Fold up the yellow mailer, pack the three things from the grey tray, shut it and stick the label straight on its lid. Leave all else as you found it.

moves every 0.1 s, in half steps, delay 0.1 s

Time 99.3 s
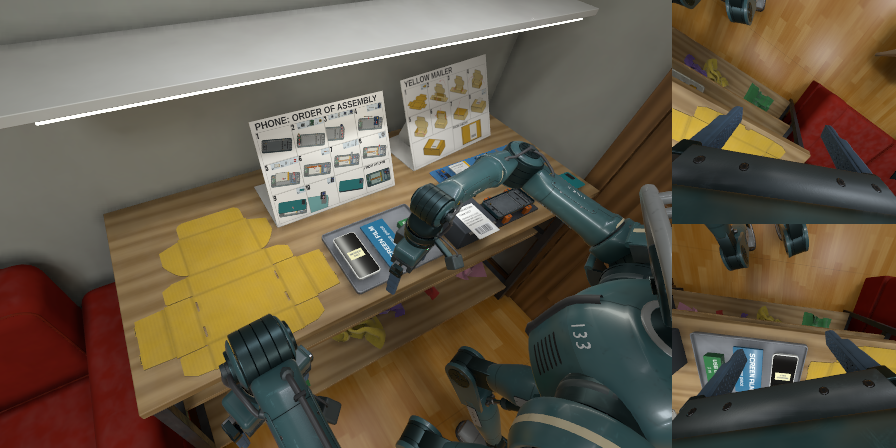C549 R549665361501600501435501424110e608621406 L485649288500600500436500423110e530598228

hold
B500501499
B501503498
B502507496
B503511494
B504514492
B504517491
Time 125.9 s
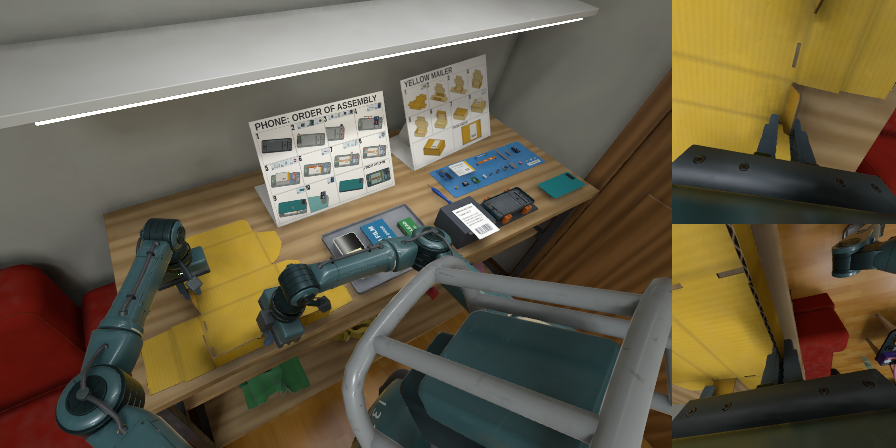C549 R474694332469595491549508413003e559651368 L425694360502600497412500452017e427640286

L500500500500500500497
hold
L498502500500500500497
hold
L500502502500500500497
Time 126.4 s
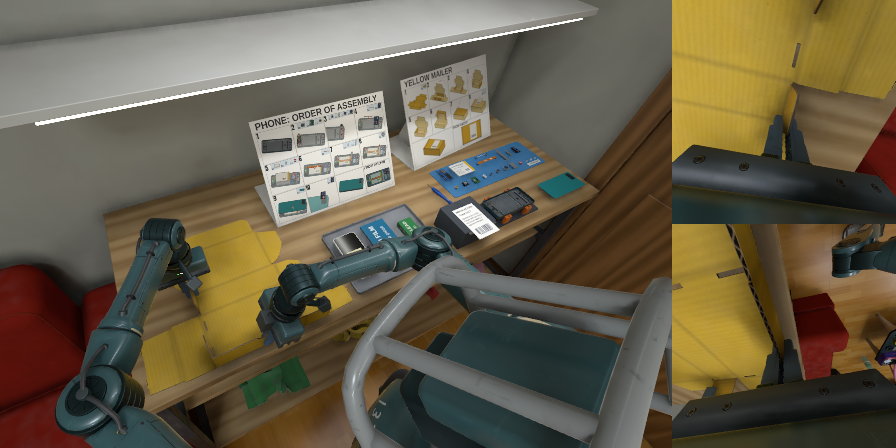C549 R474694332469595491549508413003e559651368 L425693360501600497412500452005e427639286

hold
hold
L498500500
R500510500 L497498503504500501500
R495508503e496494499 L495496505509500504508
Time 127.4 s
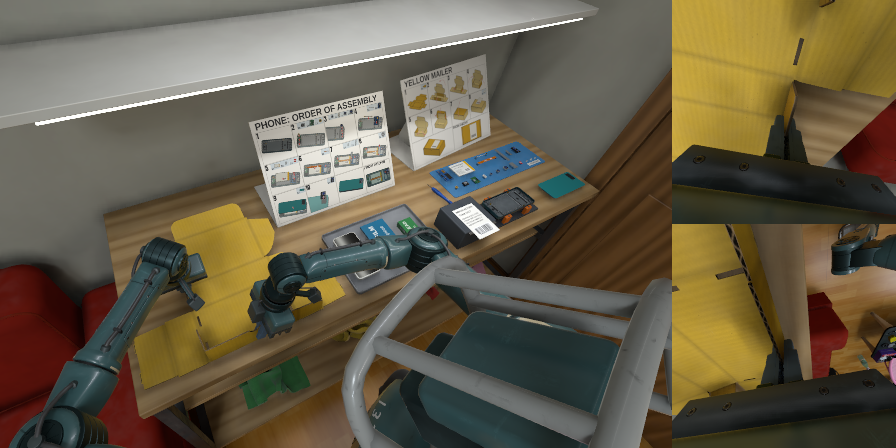C549 R469694337472595486550502413003e556650367 L420688362481593532413499451003e420638272

R464508536497502497500 L485484498562502532500
R467510533 L496490491553502528500
R474510529502502500500 L504496483543502522500
R483510521 L517504471531502515500
R491510513504504501500 L525510462521504509500
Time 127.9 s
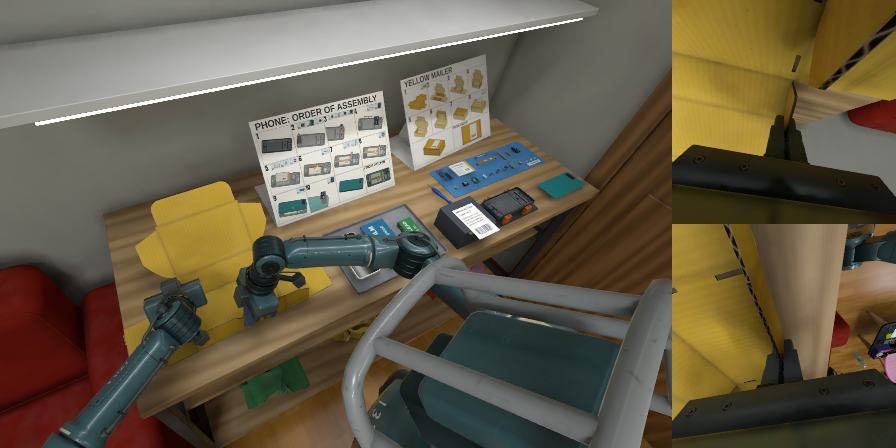C549 R462693343474595481551497414003e550650363 L417684359459557571413500450003e415645251

R494508510 L527516462512502507500
L525520467509502504500
L517520479504502501500
L512520491
L508530498e501502504
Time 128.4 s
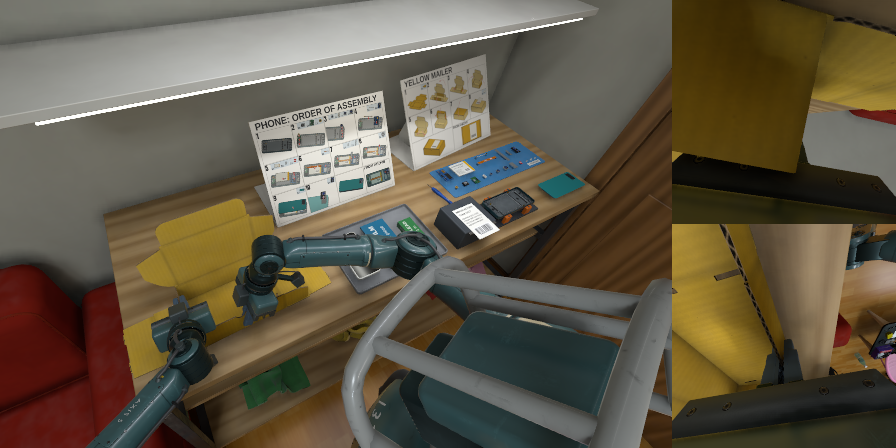C549 R461694343474595482551498414003e549650363 L421687352456545578413500451003e416649241

L506542500
L504540499
R497508505502502500513
hold
hold
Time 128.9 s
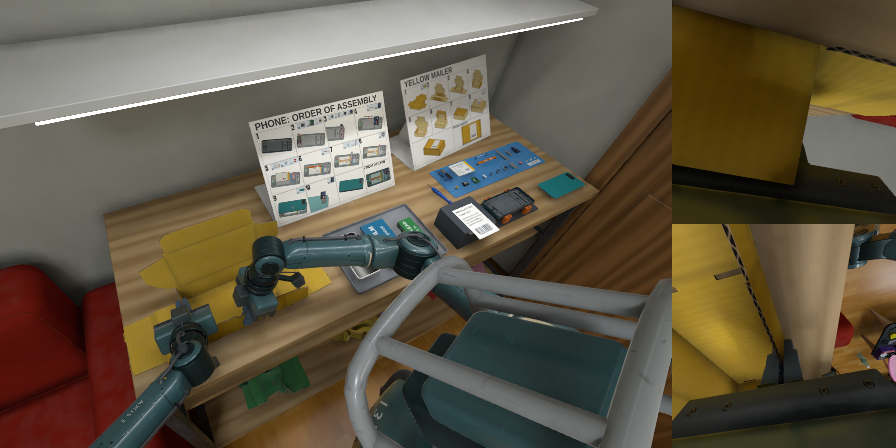C549 R461694344473595484550499413007e549649363 L422689351457546578413500451003e416649241

L500532502
R499498502
R499488502 L500528502
R501474504502500500500 L500524502
R520458515502500501500
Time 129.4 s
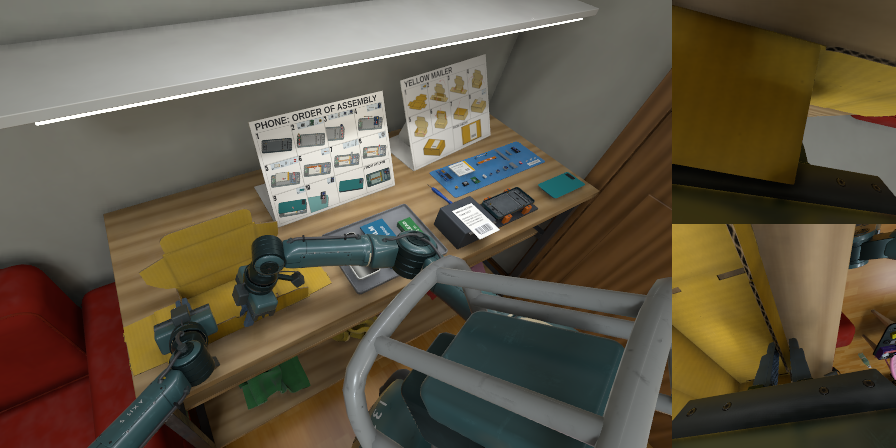C549 R461693344473595485550500413016e549649363 L422689351457546577413500451003e416649241

R544446526503504503500
R562446532499510502500
R569456528491518504497e576486538
R571478521477534506500e589508535
R567502512465548507500
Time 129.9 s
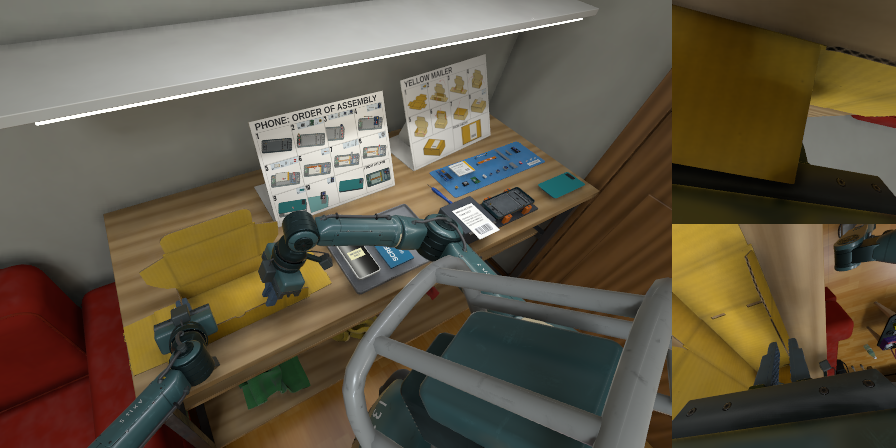C549 R476679350468593485539499408013e563644371 L422689351457547577413500451003e416649241

R564524508461552508497
R561538511462552506500
R547552515464550503497
R529558515467544500500
R516544513477530500497
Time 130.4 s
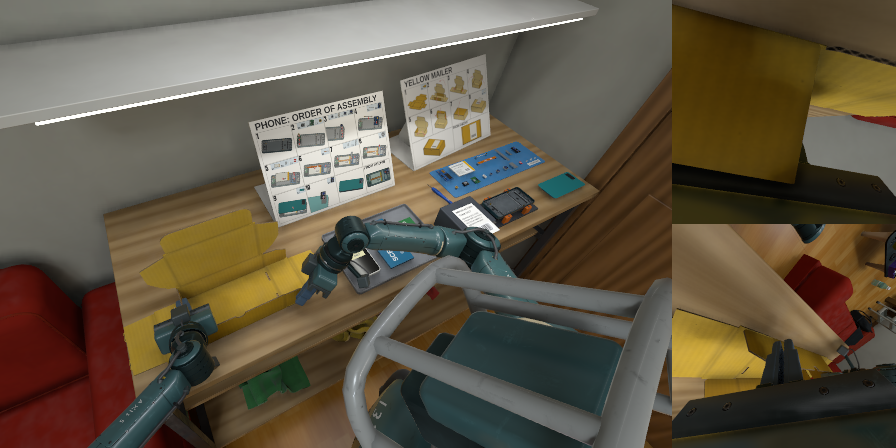C549 R492689353452584474493467406004e589657374 L422689351457547577412500452003e416649241

R506520507489512499500
R501506504496504499500
R498502500
hold
hold
hold
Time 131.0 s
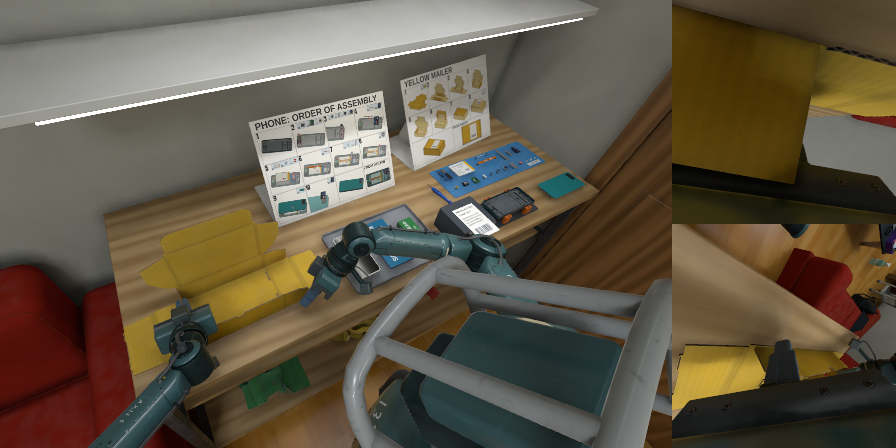C549 R493693354450582472484459410000e594661373 L422689351457547577413500452003e416649241

hold
R499502502
hold
R499502502
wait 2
R505502511493510496500 L500524502500500500490
R508502523485522491500
R495504538476536488500
R478504549469548483500
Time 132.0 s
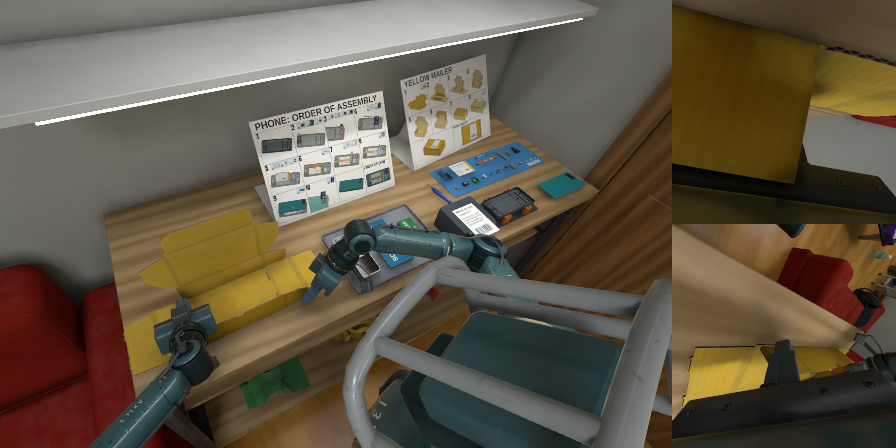C549 R494693356450582472475455414000e595661373 L422689351457547577413500452002e416649241

R457504548464554480500
R440502538466554482500e440488501
R429502514474546486500
R427502490481532488500
R437502464490516494500
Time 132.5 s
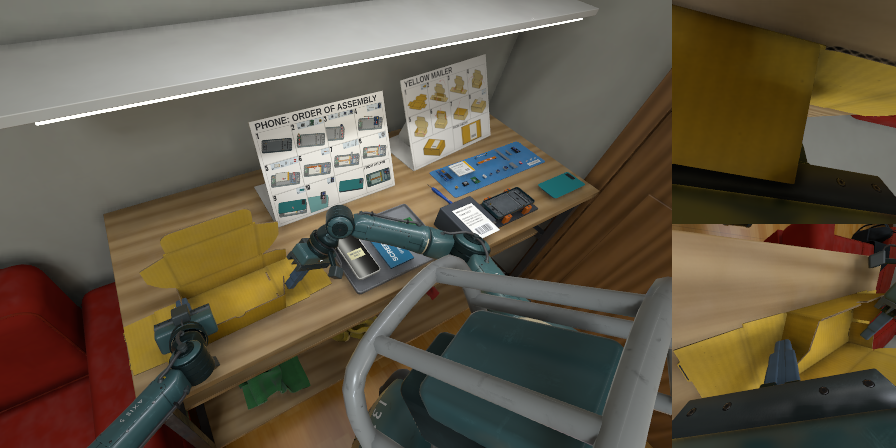C549 R481693366450582472434443452000e582660373 L422689351457547577413500451002e416649241

R452500448498506499500
R475500442
R490500445
R497502466
R501502496
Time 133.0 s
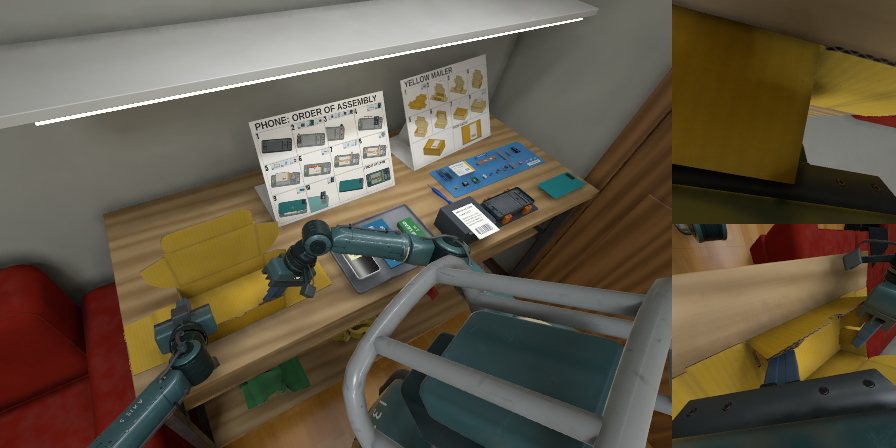C549 R471693353450582472428443460000e572660370 L422689352458547578412500452002e416649241

R508504539
R519504576
R542502574e542492512
R561502559502500501500e562492515
R550502568515500509500
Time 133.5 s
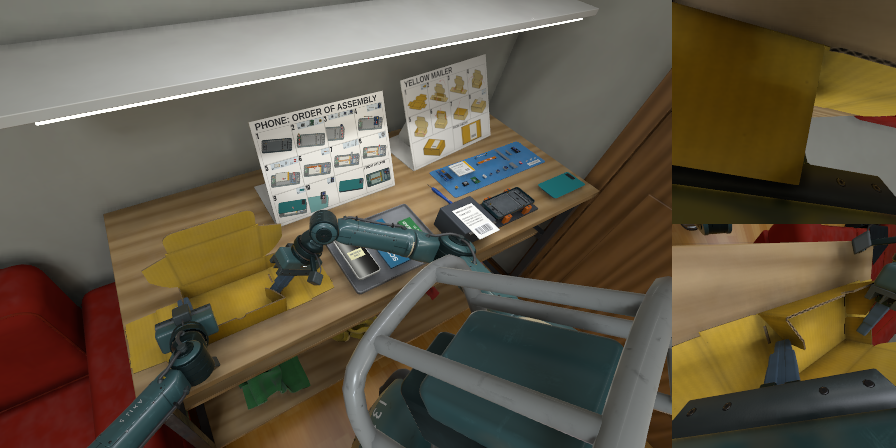C549 R476693364450582472429443460000e577660372 L423689352459547578412500453002e416649241

R533502587526500514500
R522500595533500516500
R517500597533502516500
R492502589524502512500
R465504573515500509500
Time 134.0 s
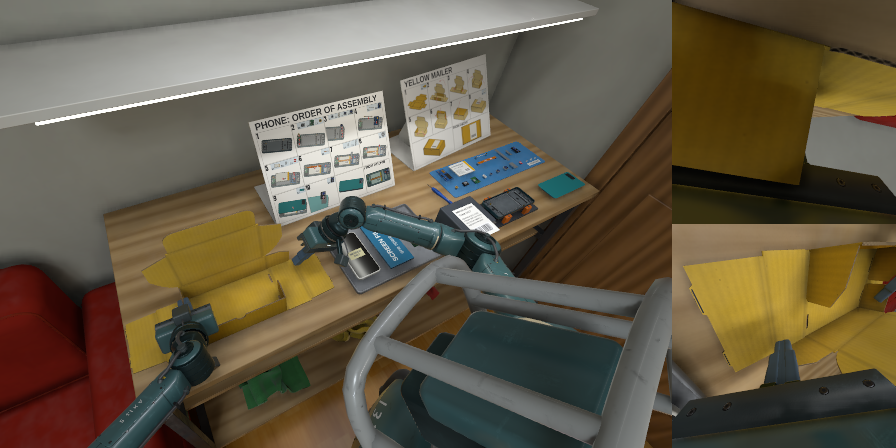C549 R486693386439579491436445446000e591659373 L423689352459547578412500453002e416649241

R440502530507500504500
R433502490
R472502462
R515502447e534502504
R519502437
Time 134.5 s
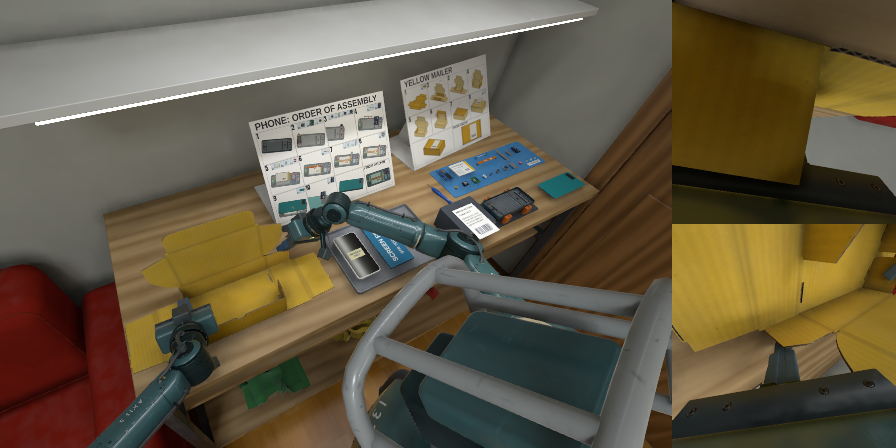C549 R475693391436577496438446443000e581660372 L423689352459547578412500453002e416649241

R498502428
R471502429
R451502445
R435502465
R431502487
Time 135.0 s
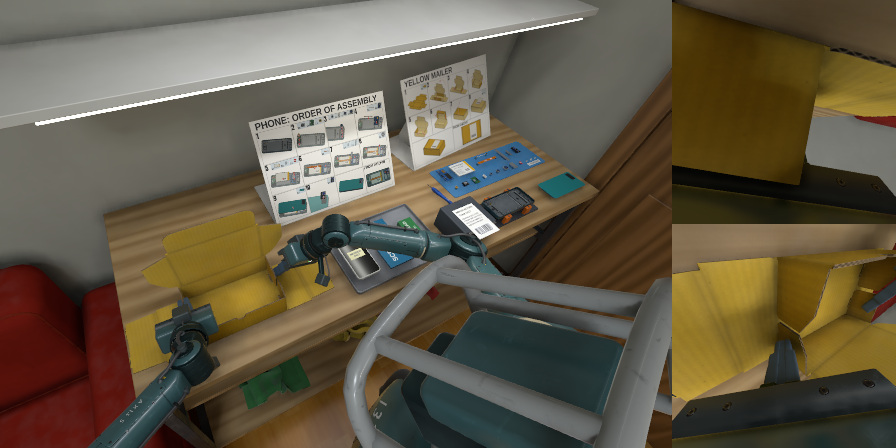C549 R472693374436577497438446443000e581661372 L423689352459547578412500453002e416649241

R436502508
R448500522
R472500520
R496502507
R535502493e540502512
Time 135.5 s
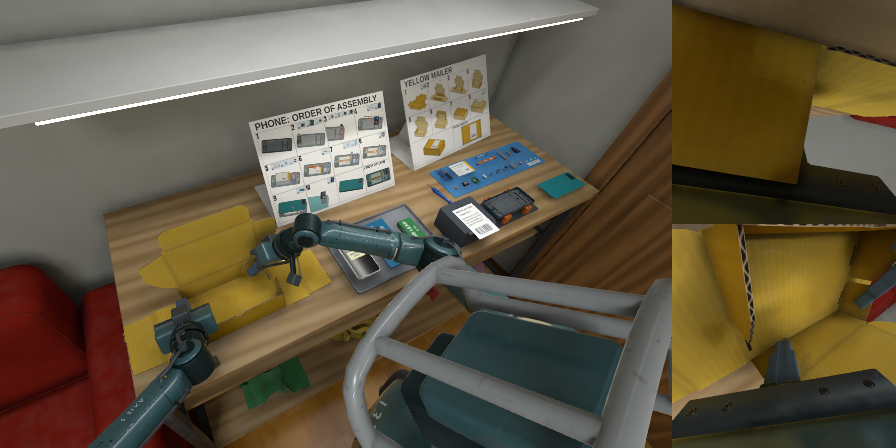C549 R458693375436577496438446443000e566660369 L422689351456547577413500450002e416649242

R572502482e577508519
R583504501e585506517
R580502529
R582492539491498496500
R586484536480498495500
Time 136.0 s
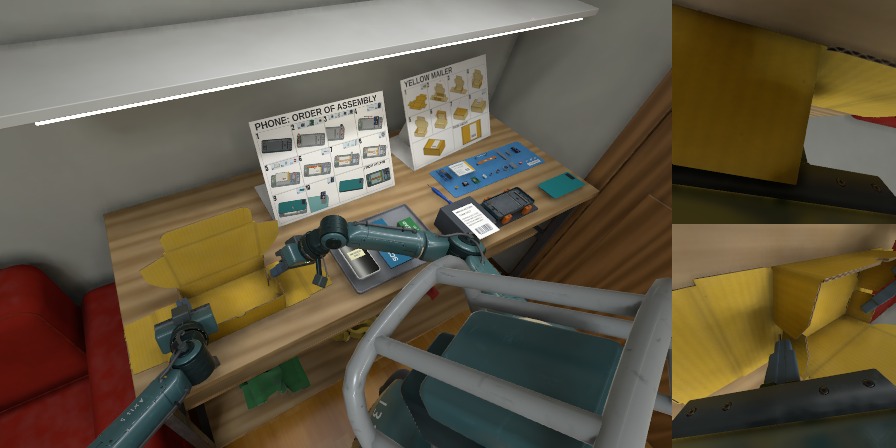C549 R475693376436577497438446443000e584660372 L422689352457547577413500451002e416649242

R587480533476498494500
R587480533477498491500
R580480531478498493500
R571482527478498493500
R557488521478498493500
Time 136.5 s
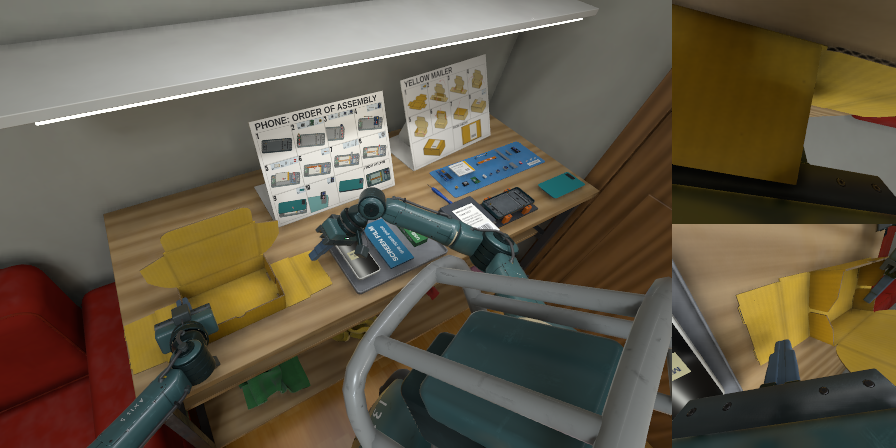C549 R498687385440578480436439453000e601658373 L422689352457547577413500452002e416649242

R538490513480498495500e513486503
R518496506486500495500
R507498504
hold
hold
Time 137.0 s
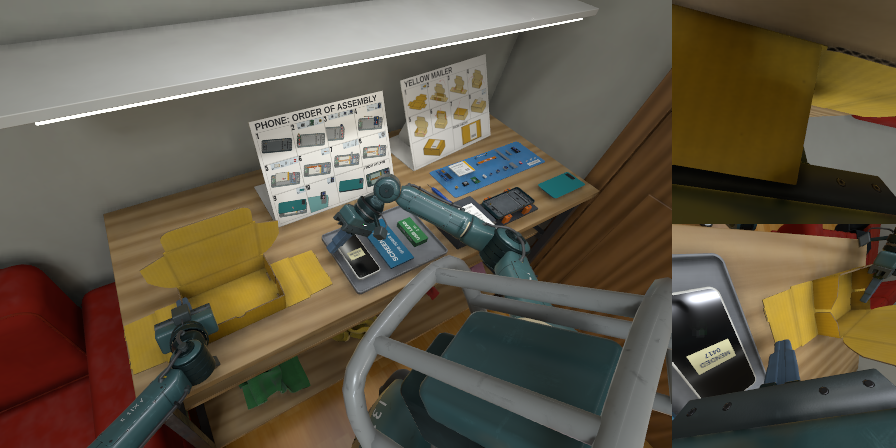C549 R508684388443576469434435462000e605656373 L422689352457547577413500452002e416649242

hold
R498522499 L498520499503500495500
R500542498 L495518497506500490500
R499548496 L495514497505500488500
R500542498 L495512497505500488500
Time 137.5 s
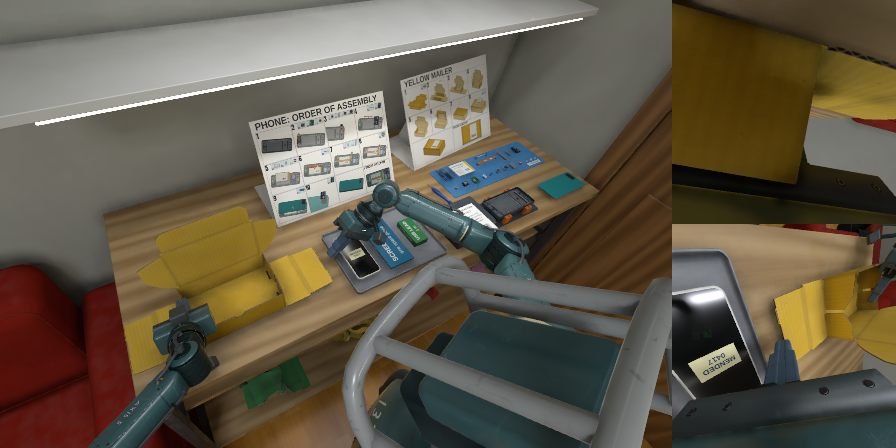C549 R508690388444576469433436462000e605658373 L422689351459547579413505452002e416649240

R500526498 L495508497508500490500
R497510497 L495506497506500490500
R479500489
R460496479 L496506499
R457476476 L500506502495498512500
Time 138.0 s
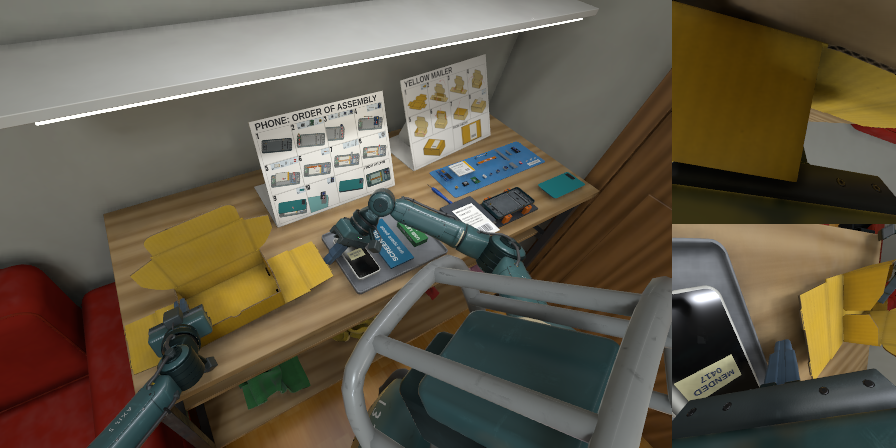C549 R505694386444576469434436462000e604661372 L421689351463546581413513453002e416648237

R461456477 L505506503488498524500
R461446477 L505514505492500518500
R459444476498500500510 L503524503
R452448473498500500509
R445456473500500500522 L500526500
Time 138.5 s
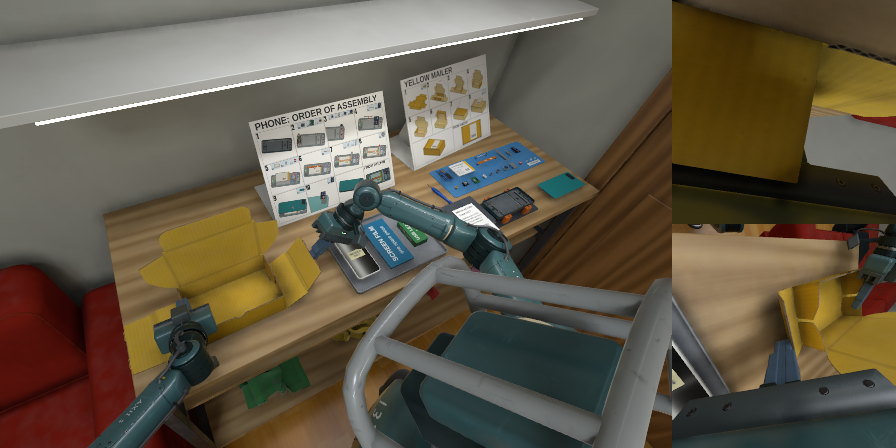C549 R494681379444577469433436462003e595657374 L422689352457546578412500452002e416649241

R438470475511500501500e454472506
R434484478524500504528e455476503
R430498479528500505500e452488498
R433512482528502503520e451490496
R444526490531504498500
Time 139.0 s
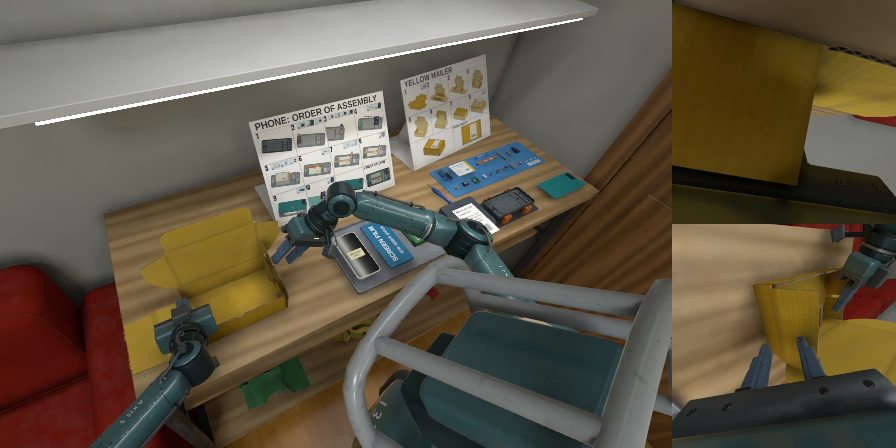C549 R477676372442579482435441452040e582651375 L422689352457546578412500452002e416649241

R458532496532506496500
R476532496531508492500
R492530492530510486496
R495526495529512482500
R494524501529512482497
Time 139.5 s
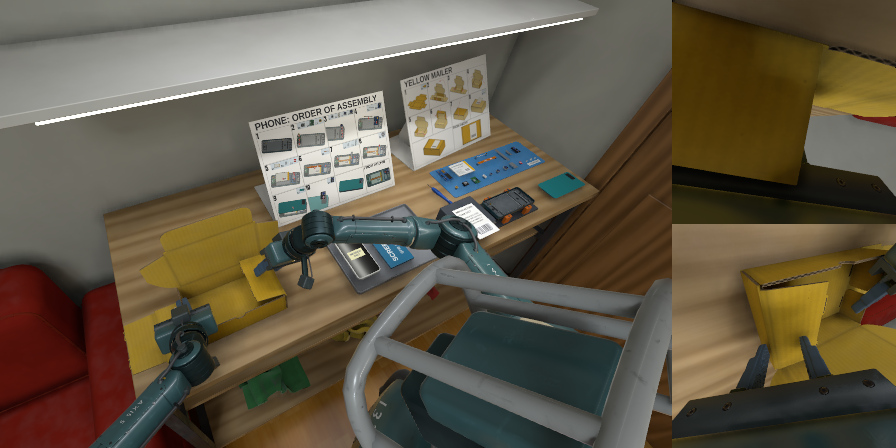C549 R469683370448585511428463442043e572648374 L422689352457546578412500452002e416649241

R494522508529514482500
R492528510529514482493
R493532512530514486500
R492538510529514491496 L500524502500500498500
R493546514525514494500
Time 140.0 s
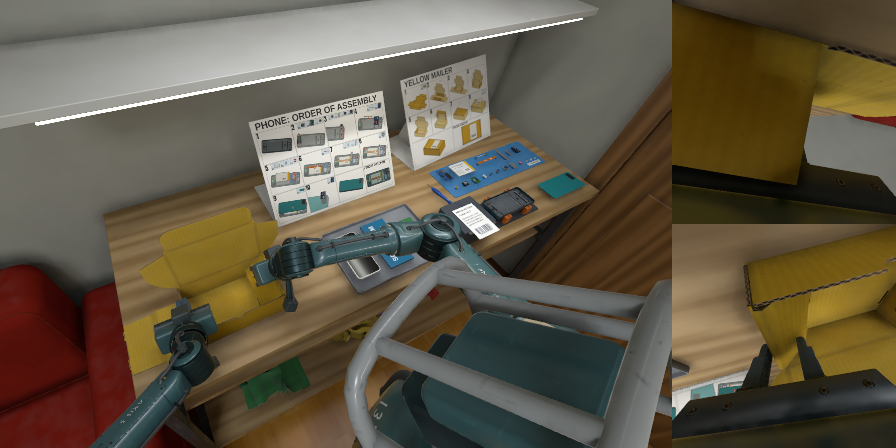C549 R469687373464583543416492446032e561643370 L422689351457546578413500452002e416649241

R493548512522510496497
R494532508513504501500
R497520505500500502489
R501508506496500501500
R500504502496498501490
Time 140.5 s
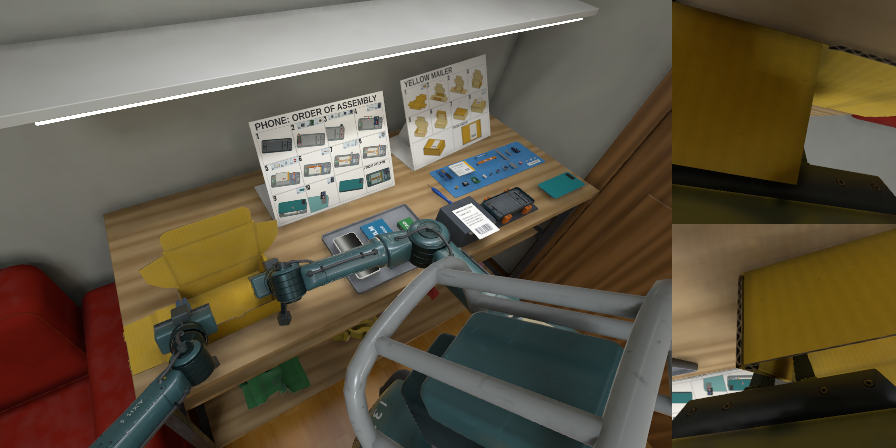C549 R469694375469576557413501451019e556645368 L422689351457546577413500451002e416649241

R503500503498498500490
R505500503498500500493
R500500502498500500495e505494503
R498500500498500500495e502494501
R498500500e502496501
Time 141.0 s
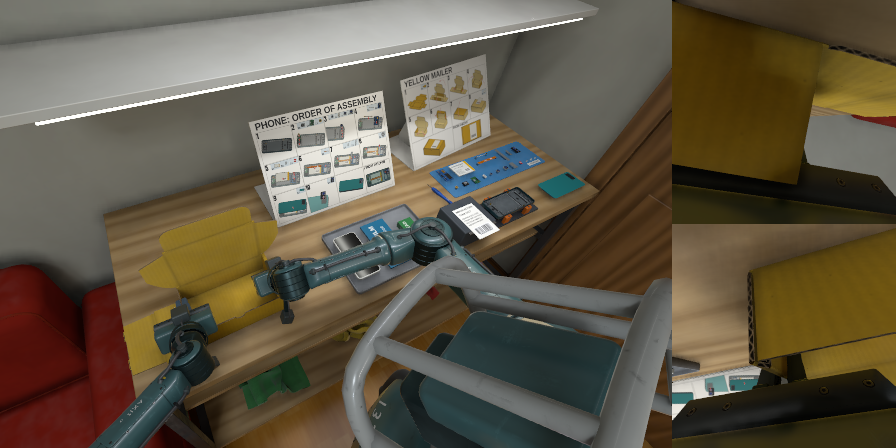C549 R470693376469576557413501451009e558645369 L422689351457546578413500451002e416649241

hold
R498502500498500500509
R498508500
R498514500 L500526502500500500511
R498522500
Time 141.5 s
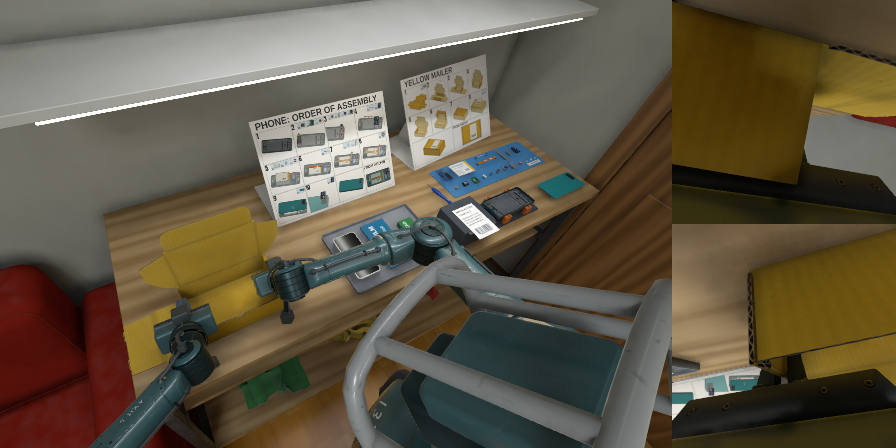C549 R470694376469576557413501451009e558644369 L422689351457546577413500451002e416649241

R498532500
R500536500 L500522500500500500500
R500536500
R500534500
hold
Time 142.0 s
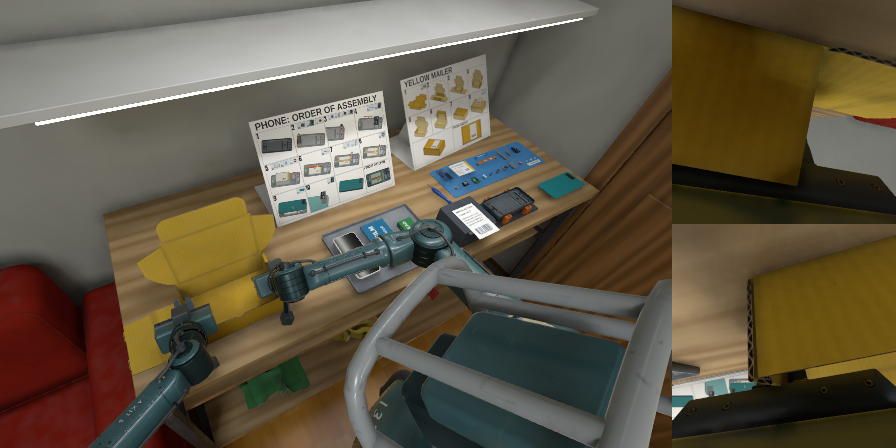C549 R470695376469577556413501451010e558646368 L422689352458547578412500453013e416649241

R499532502
hold
hold
L496522501
R499532502
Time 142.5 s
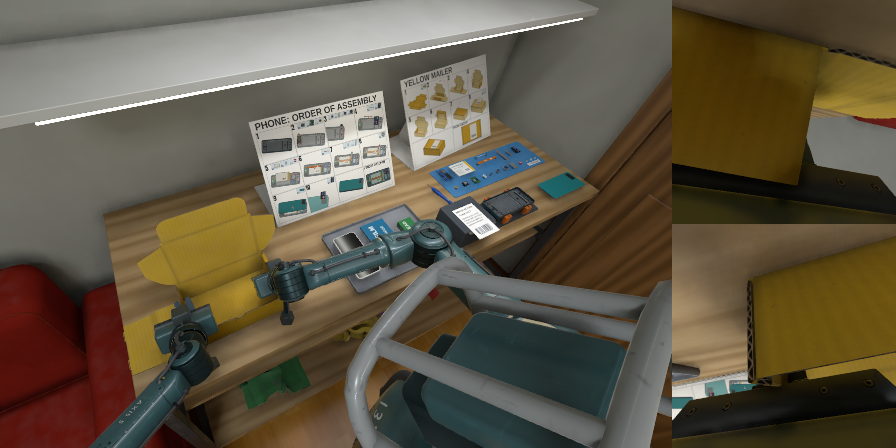C549 R470696376469577556413500452010e558646368 L423689351458547578412500453013e416649241

R499534502
R499536502
R499536502
R499538502
R499540502
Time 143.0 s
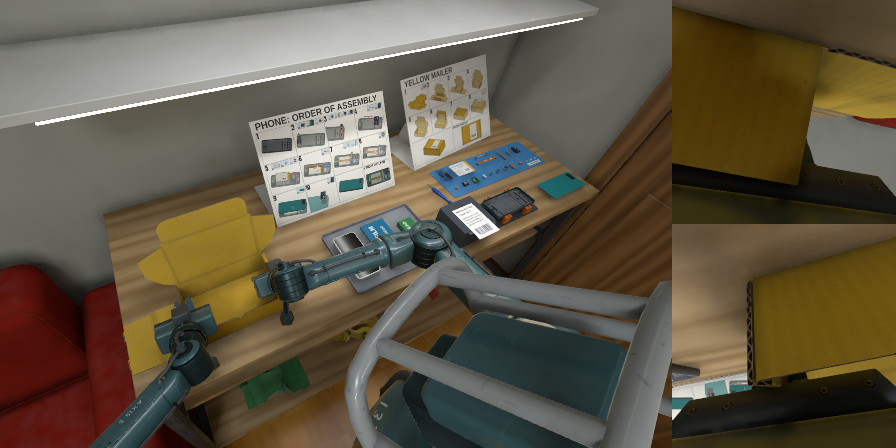C549 R470696376469577556413500452010e558646368 L423689351458547578412500453013e416649241

hold
R499540502
hold
hold
R499528502502498501490 L496502501
R499516502 L496480501e498486500
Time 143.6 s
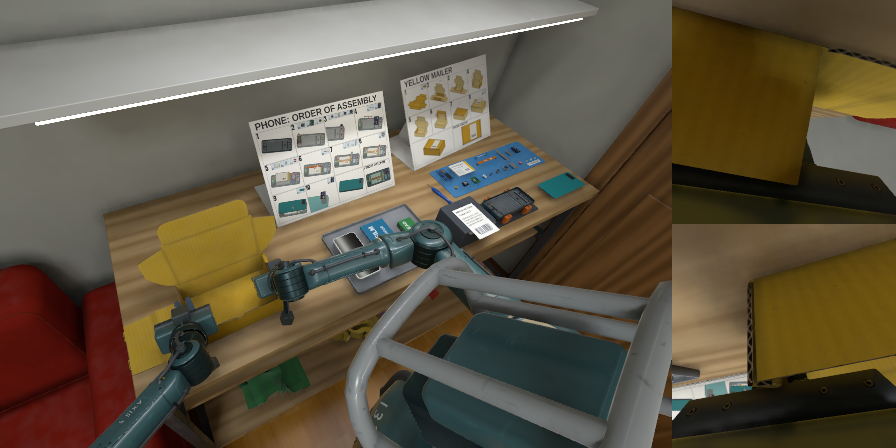C549 R470696376470578555413500451010e558646368 L423689351459548578412500453013e416649241

R499514502 L492448502496498499500
L489432497488500493487
R499512504 L471460483482504478500
L453498469478510464500
L443510463477514458500
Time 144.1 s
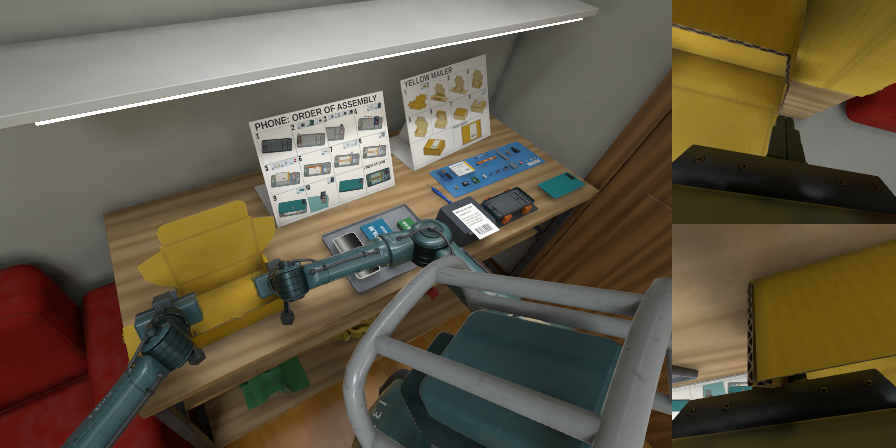C549 R470696376469578555413500450009e558646368 L418678349466560572411506454000e415642238

L443512461478516456500
L444516461478516456500e503498481
L446518460476516456500e501512498
L448518458474516455500e497514521
L448516458475518453500
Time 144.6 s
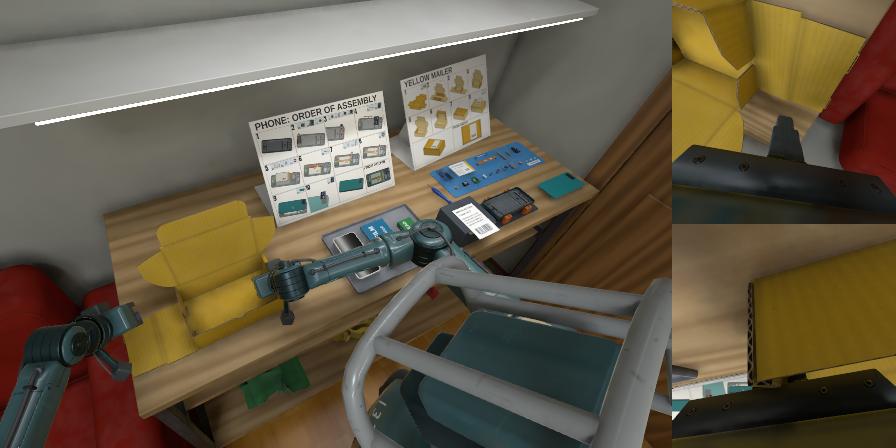C549 R470696376469578555413500450009e558646368 L402682337506581559414534462000e416639231

L451514461475518451500
L465510470476516456500
L478506477480514462500
L483506482481512466500
L489504488486508477500
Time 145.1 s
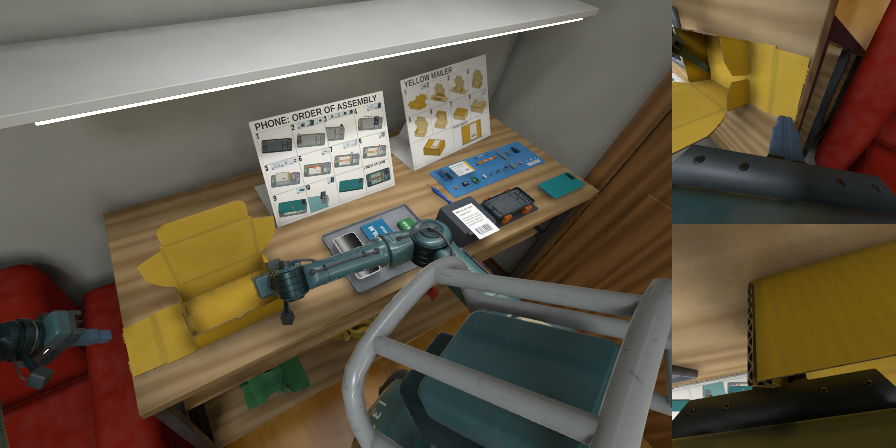C549 R470696376469578555413500450009e558646368 L393684327549579537429561465000e415642248

L495504495491504490500
hold
L498502500498500499500
hold
hold
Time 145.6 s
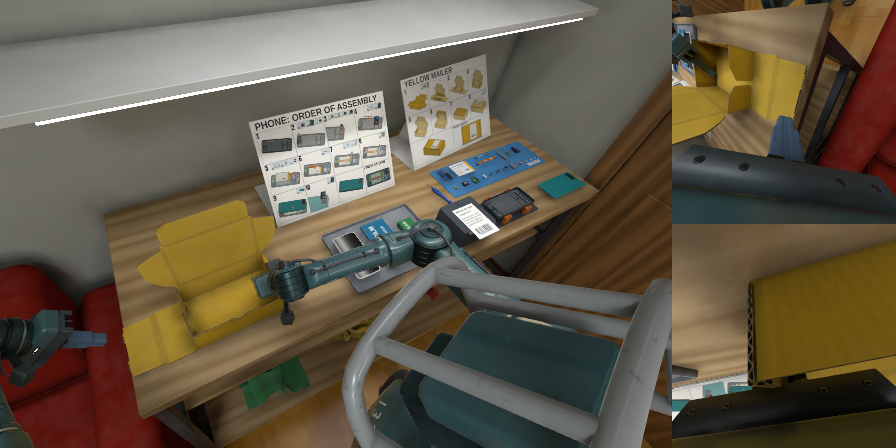C549 R470696376469578555413500450009e558646368 L392684326557576532433565463000e416642258

R501510504502502508500 L505522495500498502500
R501508504499502513500 L511542487500496500500e494508462
R501506504497502513500 L513548484500496500500e496510462
R499502504497500513500 L511542487500496500500
R499500504497500513500 L506526492
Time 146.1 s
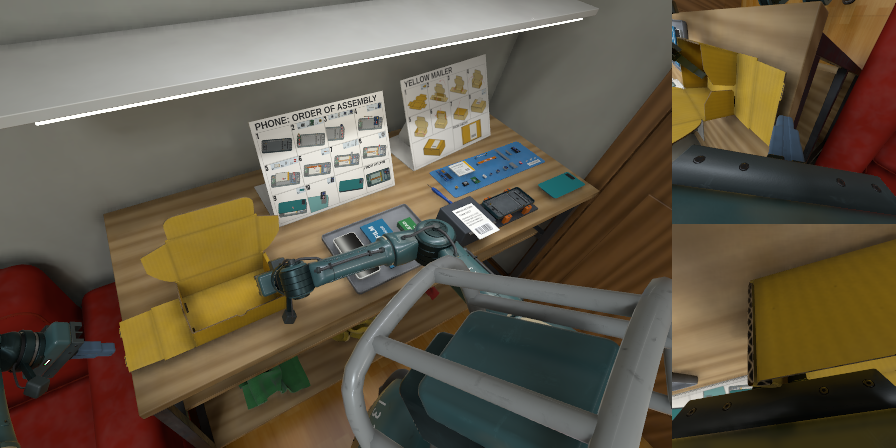C549 R470696376464577552413492451009e561647370 L394692324555577533434564462000e415644252

R501500504497500511500 L506508499
R503500503 L521500511
R500500502502500500500 L539496523
R498502499507500488500 L541478524
R497504497513500478500e459480486 L537456522
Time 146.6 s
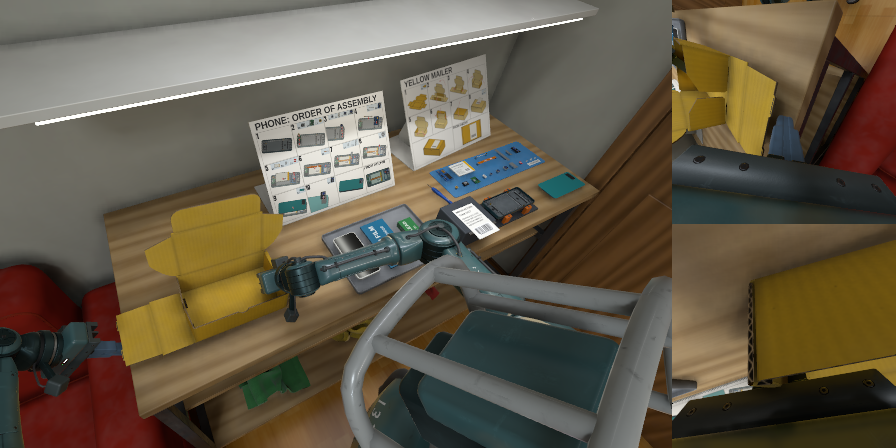C549 R471696376461576551413489451009e564649371 L400693326555577533434564461000e415646248

R497510495510500483500 L539446523
R497518497 L541446524500500500510
R500520498 L546448527500500500509
L549456531502500500520
L551470538508500508500
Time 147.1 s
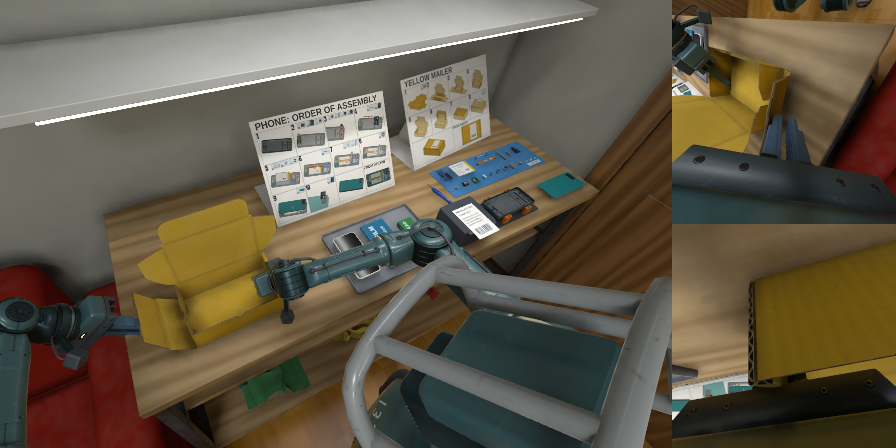C549 R470696376469578554413500451009e558646368 L412679333555577533434564461010e415642247

L551482545515500517522
L549498547518500520500e499494496
L547512548517498525516
L535526541515496527500
L523534531515494527500
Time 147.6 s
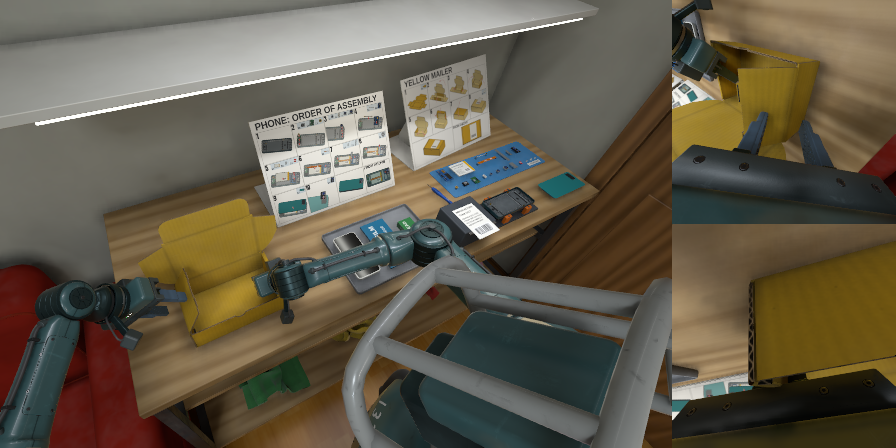C549 R470696376469578555413500451009e558646368 L425677345539581544422555469047e415640246

L515532517509492529500
L511528503502490532496
L507524502500488533500
L499522504500488533496
L496524507498488533500
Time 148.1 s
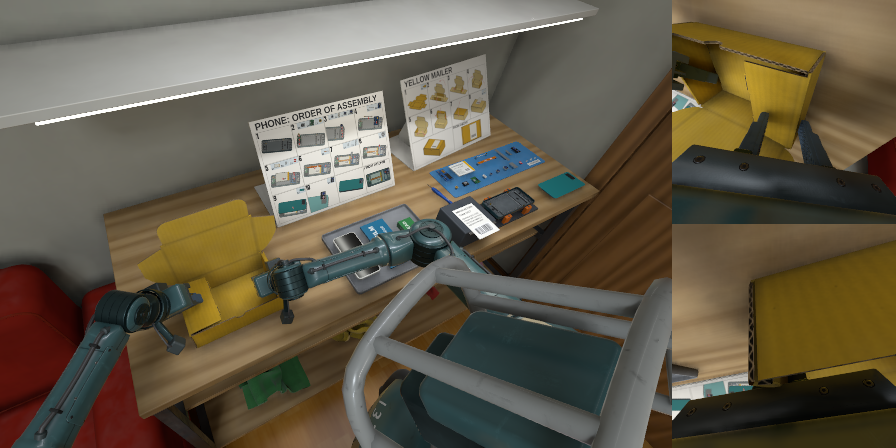C549 R470696376470578555413501451009e558646368 L428684348509585552412531464041e414640245

L494526510500486533494
L490528511504484532500
L490534511506486530496
L488542511507486527500
L490546511509488520497e502514516
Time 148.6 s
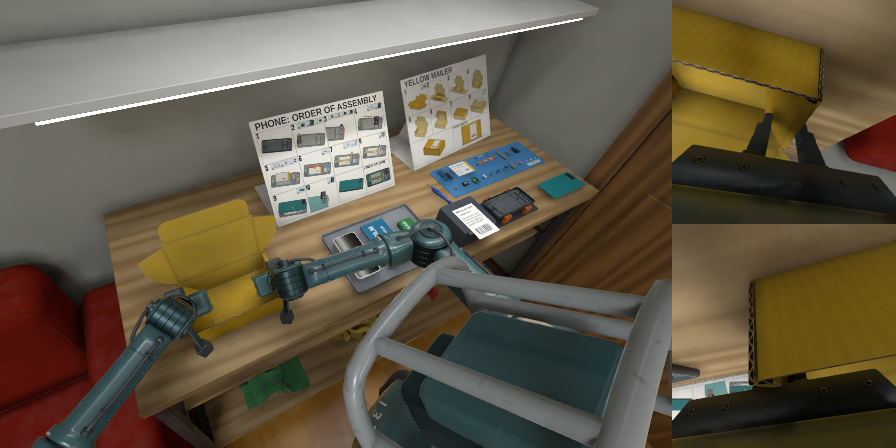C549 R470696376470578555412501452009e558646368 L426689350476580554412505453032e415641249

L493530504505494511500e502510508
L496516501501498504489e500504502
L491506498e499498496
L491504496498500500490e501502496
L488502495496498501490e499498494
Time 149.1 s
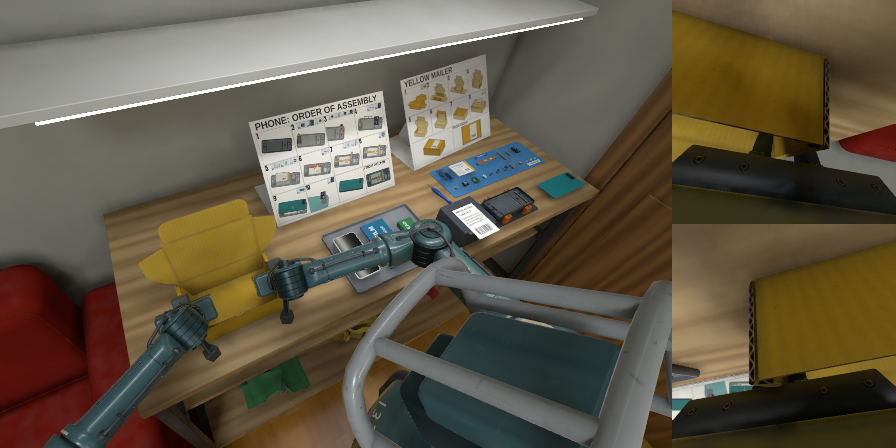C549 R471696376470578555413501452009e558646368 L425693351468576557414502450022e415643250

L486502495496498501490e500496498
L489504499496498501492
L494504500496498501493
L496504501498498500495
L496504501498498500495
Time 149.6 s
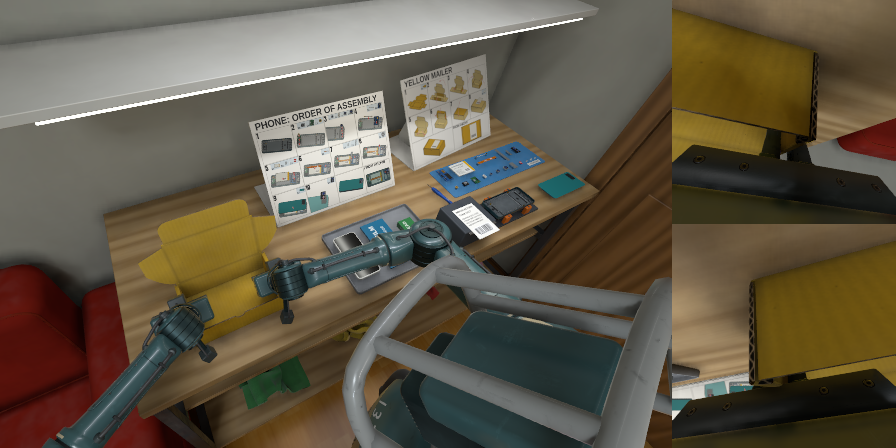C549 R471696376470578555413501451009e558646368 L423693350467576556414500450009e415643249

hold
L496506501498498500509
L496510501
L496518501
L496526501500498498500
L496534501
